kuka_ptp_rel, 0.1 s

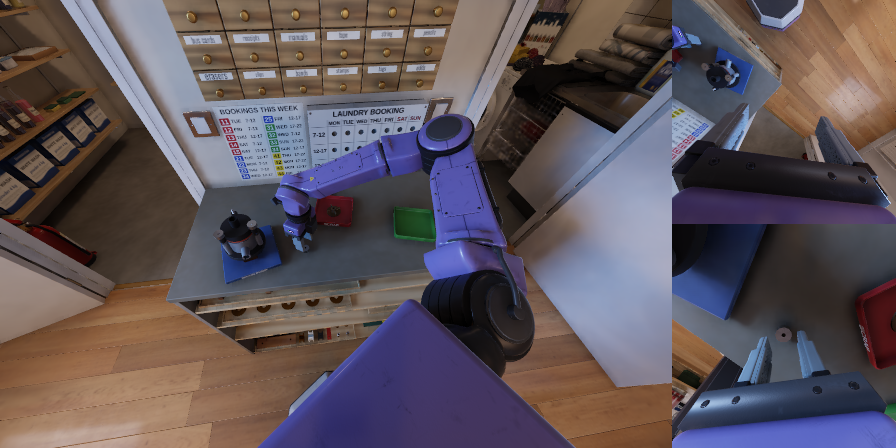R joints 113 49 50 106 78 76 3, 486 -234 51, 0 0 -100, 42 -91 -1, 38. L joints 152 -1 14 48 43 -133 61, 540 171 484, 0 0 -100, 0 100 0, 94. Torso joints 779. Base. Head -40 50. Camera 109 -49 630, 49 -41 -77, -64 -77 0

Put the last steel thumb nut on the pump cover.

R: PTP_REL {A1 -1.06, A2 -0.37, A3 -0.08, A4 -0.51, A5 -0.25, A6 -0.96, A7 0.47}
